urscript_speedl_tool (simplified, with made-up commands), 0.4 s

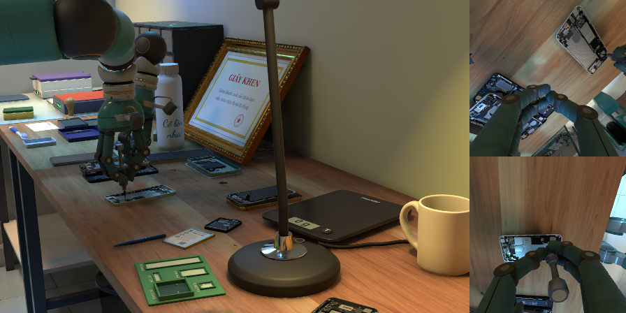R -218 334 1197, 0 100 0, -82 0 -57, 3, tips 0 -9 145, 12 9 145, -12 13 145. L -232 336 1341, -20 95 -23, -33 -29 -90, 0, tips 0 6 145, 12 -4 146, -12 -3 146. Base. Camera 391, -1 25 97, 100 2 0

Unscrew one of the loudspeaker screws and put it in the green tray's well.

right: speedl(in_tool([-0.005, -0.004, 0.001, -0.02, 0.01, -1.46]), a=5)
right: rq_move(255)
right: set_thumb([0.000, 0.000, 0.000])
right: set_index([0.000, 0.000, 0.000])
right: set_middle([0.000, 0.000, 0.000])
left: speedl(in_tool([0.000, 0.000, 0.000, 0.00, 0.00, 0.00]), a=5)
left: rq_move(255)
left: set_thumb([0.000, 0.000, 0.000])
left: set_index([0.000, 0.000, 0.000])
left: set_middle([0.000, 0.000, 0.000])
set_base([0.000, 0.000, 0.000])
